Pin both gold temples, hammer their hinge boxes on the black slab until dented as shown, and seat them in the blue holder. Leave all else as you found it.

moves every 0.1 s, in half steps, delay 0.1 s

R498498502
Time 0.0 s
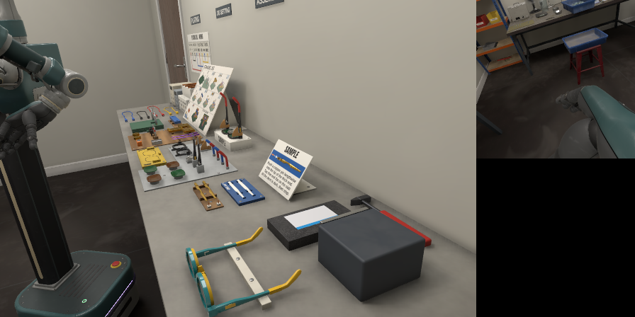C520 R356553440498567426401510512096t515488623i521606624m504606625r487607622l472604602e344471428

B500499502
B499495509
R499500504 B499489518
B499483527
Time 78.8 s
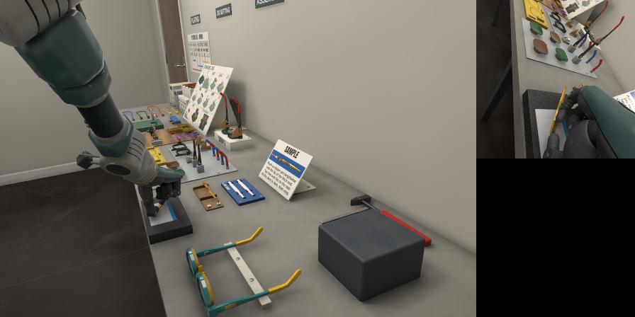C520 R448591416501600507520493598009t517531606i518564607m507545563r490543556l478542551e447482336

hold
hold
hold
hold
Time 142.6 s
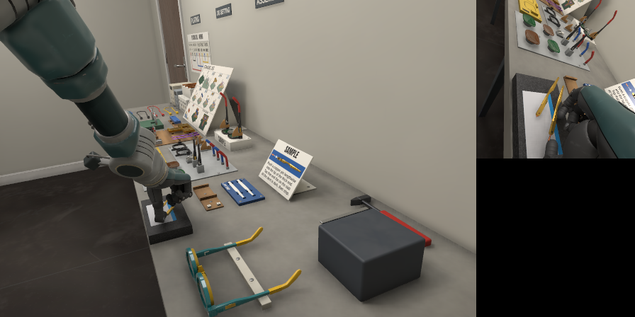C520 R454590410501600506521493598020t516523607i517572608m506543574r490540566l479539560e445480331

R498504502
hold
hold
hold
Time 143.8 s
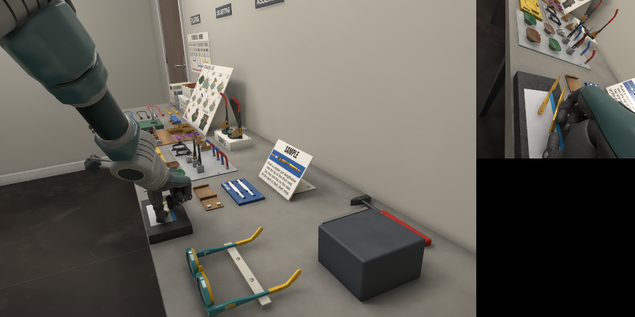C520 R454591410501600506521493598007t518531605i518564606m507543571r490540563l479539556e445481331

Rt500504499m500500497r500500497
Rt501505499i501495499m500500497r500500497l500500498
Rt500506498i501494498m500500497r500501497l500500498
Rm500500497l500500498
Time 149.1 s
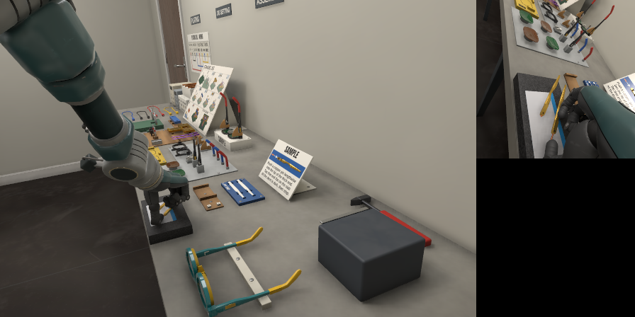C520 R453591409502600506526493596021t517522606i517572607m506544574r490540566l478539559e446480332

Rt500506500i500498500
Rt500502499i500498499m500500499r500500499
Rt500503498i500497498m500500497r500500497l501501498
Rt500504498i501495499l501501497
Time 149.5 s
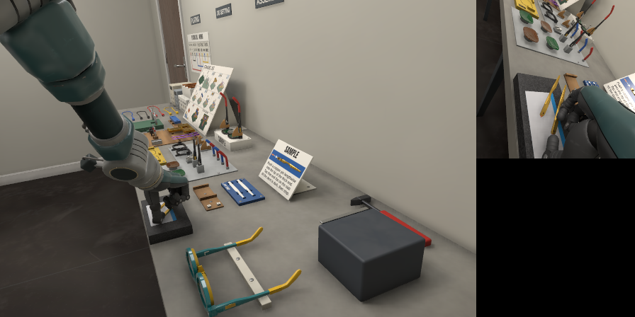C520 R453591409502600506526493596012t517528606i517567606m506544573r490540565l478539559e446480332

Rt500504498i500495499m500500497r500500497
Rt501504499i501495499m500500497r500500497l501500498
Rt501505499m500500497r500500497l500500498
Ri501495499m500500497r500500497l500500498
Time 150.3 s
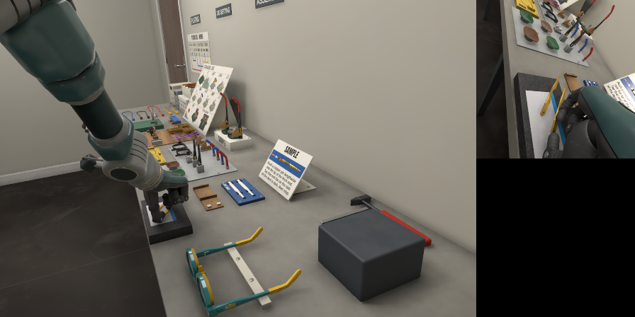C520 R453591409502600506526494596008t518531606i518565607m507544565r490541558l478541553e446480332

Rm500501498
Rr500501499l500501499
Rr500501499
Rr500501499
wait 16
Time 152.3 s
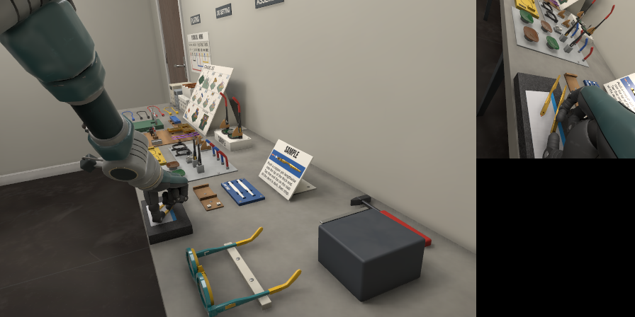C520 R453591409502600506526494596009t518531606i518565607m507545563r490543556l478542551e446480332

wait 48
R498502502t500509496i501490496
Rt501510496i502489496
hold
Rt501511496
Ri501489495
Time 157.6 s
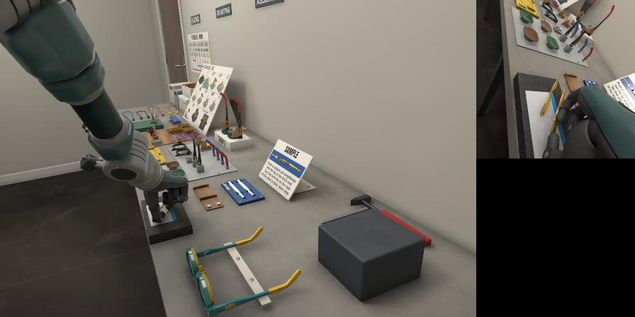C520 R453591409502600506526494596009t518531606i519564607m507545563r490543556l478542551e446480332

hold
hold
Rt501511495i502490496
Rt500506497i501494498
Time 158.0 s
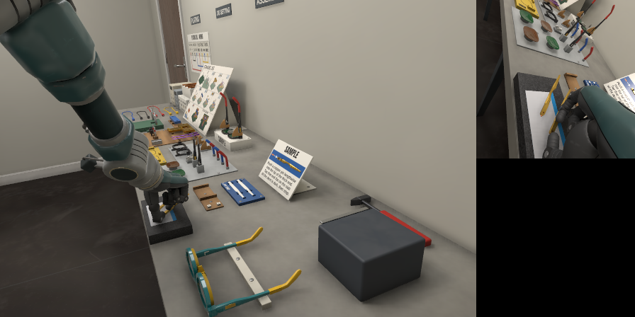C520 R453591409502600506526494596008t518531606i518563606m507545563r490543556l478542551e446480332

Rt500501500i500499500
Rt500499500i500501500
Rt500498500i500502500
Rt500497501i500503500
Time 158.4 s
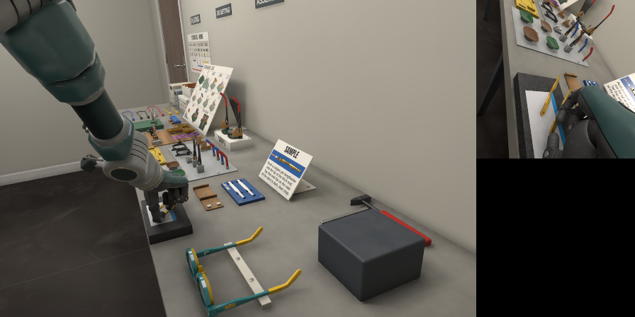C520 R453591409502600506526494596009t518531606i518563606m507545563r490543556l478542551e446480332

Rt500496502i499504501
Rt500493501i499506501m500499504r500498502l500499501
Rt499492502i499506502m500498507r500498506l501498505
R496500499t499492501i499506502m500498507r500499505l500499504
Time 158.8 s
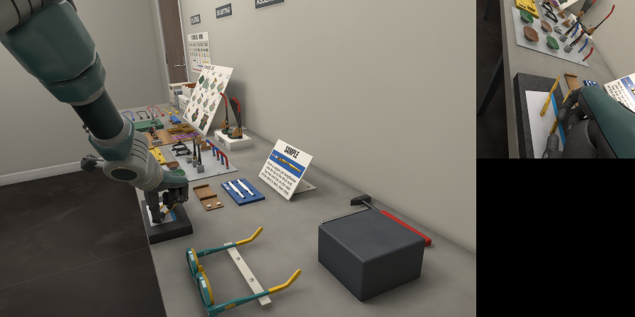C520 R453591410502600506526494596014t518527606i517568606m507544565r490541557l478541552e446480332

Rm500500506r500500503l501498504
R498500500t499495500i499504501m500501505r500500502l501498503
R498496500r500500502l501499503
R498492500i499501501r500500502
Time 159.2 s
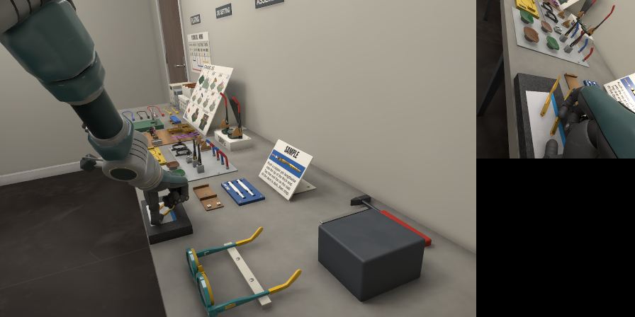C520 R453591409502600506526494596022t517521606i517573607m507543573r490541562l479538557e446480332

R498484502t500501500r500500502
R497476504t500503500i500497500r500500502l500500501
R498472502t501504500r500500502l500500501
R498478502i501497499l500500501
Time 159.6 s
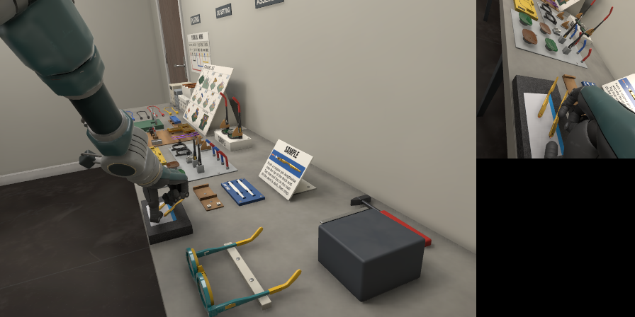C520 R453587409502600506526494596021t516522607i517572608m506544574r490541565l479539559e446476331

R498488500
Ri500499500
R496498501
hold
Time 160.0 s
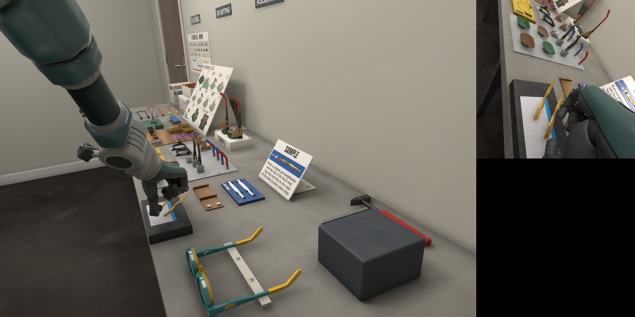C520 R453585409502600506526494596018t517524607i517570608m506544574r490541566l479539559e446475331

R496496501
R498490502
R494480499501500494500
R486466496504500485500
R473454490511500471500
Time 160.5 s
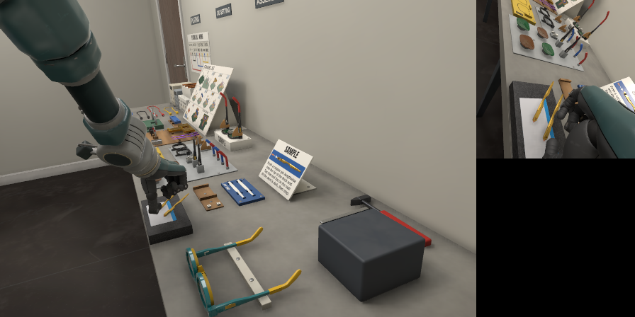C520 R452583409505600507526492596018t517524606i517570608m506544574r490541566l479539559e445473328

R462444486519500456500
R456438483523500447500
R454436485525500445500
R459442488522500449500
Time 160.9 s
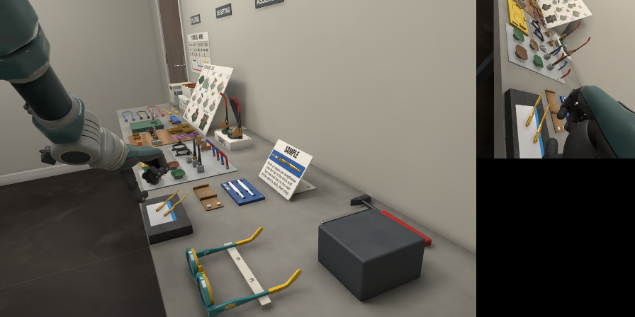C520 R446571406535592519520473594018t517524606i517570608m506544574r490541566l479539559e438472320

R465454488519500458500
R475470492513500472500e500508502
R486488498506500487500
hold
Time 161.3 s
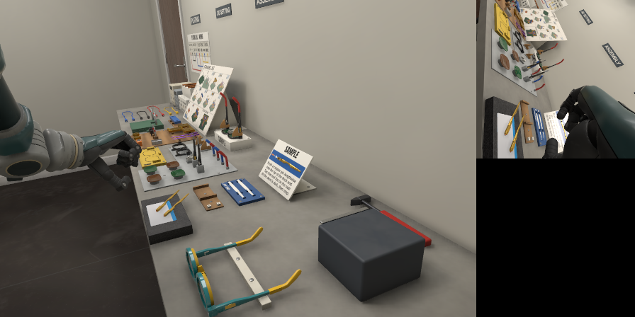C520 R441562404557577529511458590018t517524606i517570608m506544574r490541566l479539559e437473319

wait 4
R498500500
hold
R498500500
hold
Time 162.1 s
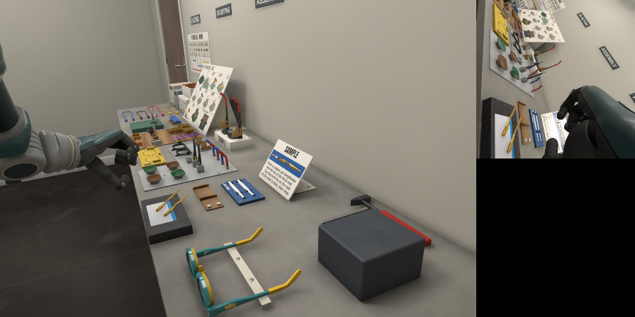C520 R441562404557577529511458590018t517524606i517570608m506544574r490541566l479539559e437474319

hold
Rt500499501i500501502m500500501
Rt500495508i500507510m499500510
Rt500483516i501520516m498512532
Rt500472515i503529513m499541546
Rt500471507i506525505m501554536
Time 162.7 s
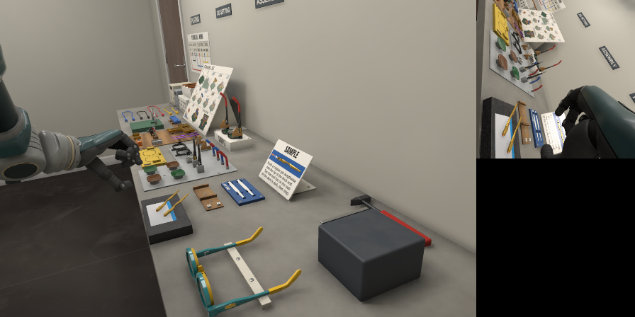C520 R441562404557577529511458590053t517507623i518592625m505557609r490541566l479539559e437474319

Rt499483501i506513500m502544516
Rt498492499i504504499m501524502
Rm500512500
hold
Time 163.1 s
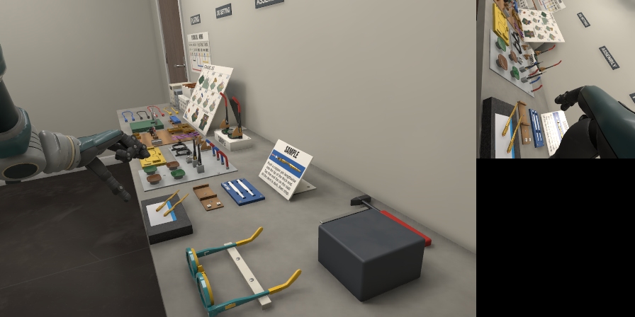C520 R441562404557577529511458590096t515488623i523603625m506604625r490541566l479539559e437474319

hold
B499496505
B498487514
B496477525
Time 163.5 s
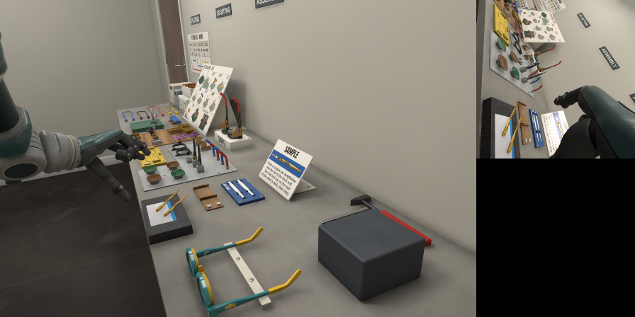C520 R441562405557576530509458590096t515488623i523602625m506606625r490541566l479539559e439473319

B495469534
B494462541
B493457546
B493455548
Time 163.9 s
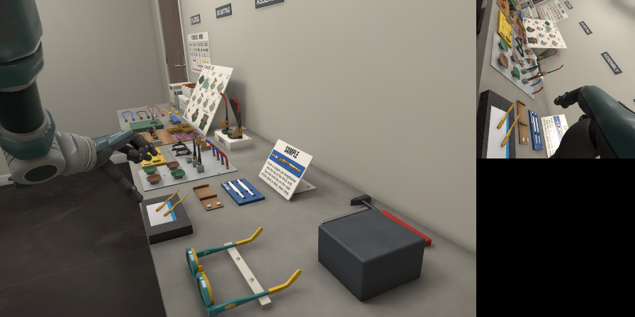C520 R449562402553576536499458591096t515488623i523602625m506606625r490541566l479539559e455473317

B493455549
B494457547
B494461544
B495466537
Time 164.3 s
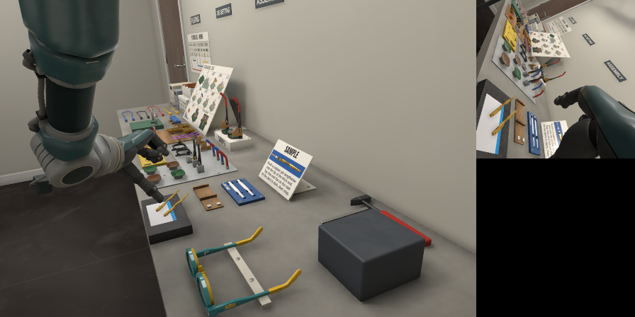C520 R457562401548576543487458590096t515488623i523602625m506606625r490541566l479539559e476474318

B496473529
B497482520
B498492510
hold
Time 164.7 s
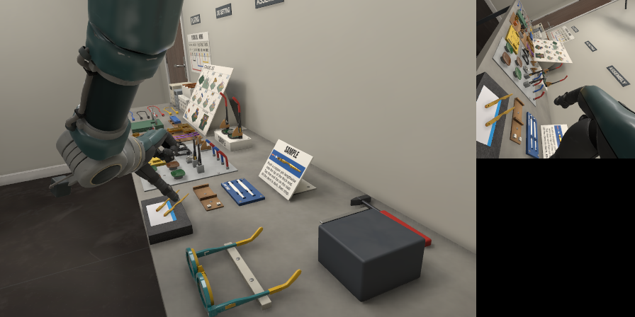C520 R461562401545577546481458589096t515488623i523602625m506606625r490541566l479539559e485474320

hold
hold
hold
hold
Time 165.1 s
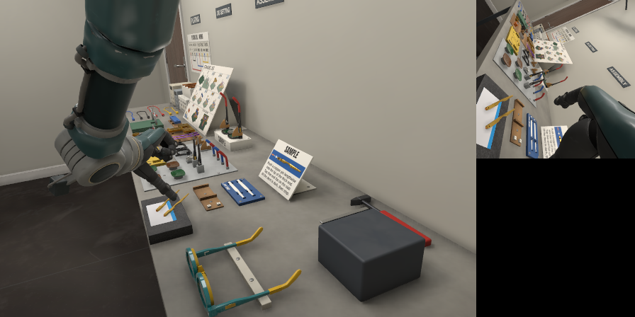C520 R460562402545577546481458589096t515488623i523602625m506606625r490541566l479539559e484474320

hold
hold
hold
R519488497502510498500t500503501i500498500m500496500
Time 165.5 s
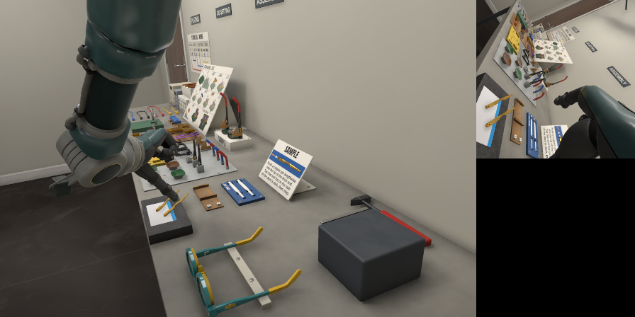C520 R460562401545577546481458589096t515488623i523602625m506606625r490541566l479539559e485473320

R544474493504520499500t500507501i500494500m500492500
R569462489507530497500t500511501i500491499m500488500
R585452489509536495500t500512500m500488500
R595450489510540498500t500511500i500492499m500488500
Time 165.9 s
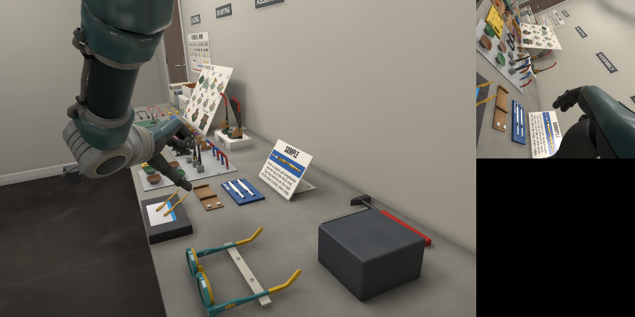C520 R474555399555574540498454589078t515500625i523592625m506594625r490541566l479539559e483468316

R599454489510540500500t500512500i500489500m500488500
R601466488509538506500t500513500i500487500m500488500
R606478484508536511500t500512500i500488500m500488500
R610486485508536515500t500510500i500488500m500488500
